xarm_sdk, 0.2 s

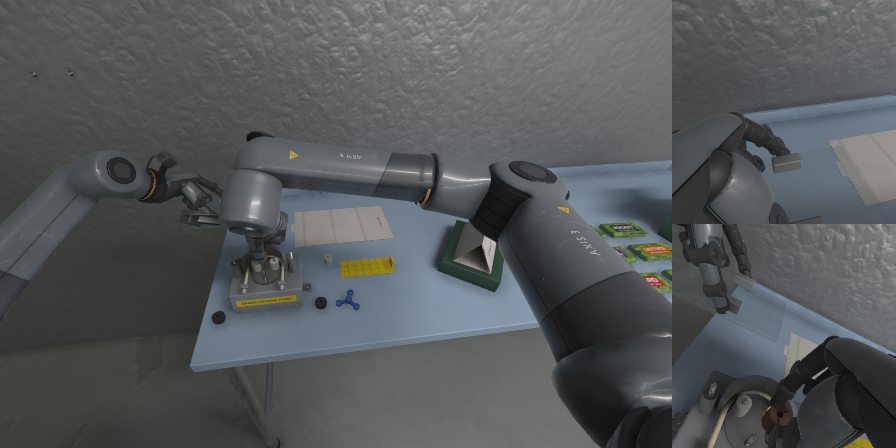R 555 27 1009, 4 14 -99, 95 -31 0, 5, tips 16 31 123, 25 61 124, 6 45 64, -13 42 57. L 705 120 1029, -6 -57 -82, -100 3 6, 51, tips 17 -1 124, 28 -93 125, 6 -45 64, -14 -43 56. Base. Head -14 39. Camera 133 -20 1405, 75 -19 -63, -25 -97 0
right.set_servo_cartesian([554.9, 26.6, 1009.1, -179.7, -8.5, 72.0])
right.set_gripper_position(44)
right.move_thumb(16.0, 31.2, 123.2)
right.move_index(24.7, 60.6, 124.5)
right.move_middle(5.6, 44.7, 63.9)
right.move_ring(-13.5, 42.2, 56.8)
left.set_servo_cartesian([705.0, 119.7, 1029.3, 176.1, -34.6, -89.7])
left.set_gripper_position(451)
left.move_thumb(17.0, -1.5, 124.0)
left.move_index(27.8, -93.3, 125.4)
left.move_middle(5.6, -44.5, 63.6)
left.move_ring(-13.5, -42.7, 56.3)
base.move(0.0, 0.0, 0.0)
head.move(-14.2, 39.1)

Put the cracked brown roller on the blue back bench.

right.set_servo_cartesian([574.0, -8.9, 1015.9, -179.7, -8.5, 74.7])
right.set_gripper_position(0)
right.move_thumb(18.5, 42.7, 120.2)
right.move_index(23.9, 49.6, 120.3)
right.move_middle(5.6, 44.8, 63.9)
right.move_ring(-13.3, 41.9, 57.0)
left.set_servo_cartesian([705.0, 119.2, 1029.7, 176.2, -34.6, -89.7])
left.set_gripper_position(321)
left.move_thumb(20.3, -23.8, 123.9)
left.move_index(25.8, -70.4, 125.4)
left.move_middle(5.6, -44.6, 63.6)
left.move_ring(-13.4, -42.3, 56.3)
head.move(-14.1, 39.0)
